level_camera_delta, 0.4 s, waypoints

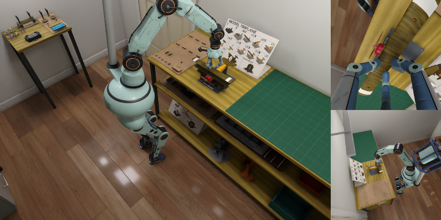R 261 1041 1227, 0 100 0, 73 0 68, 27, tips 0 -21 147, 19 11 146, -19 11 147. Base. Camera 2016, -3 77 64, 100 4 0

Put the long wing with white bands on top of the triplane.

R499458500500500500525t500487500i511506500m489506500
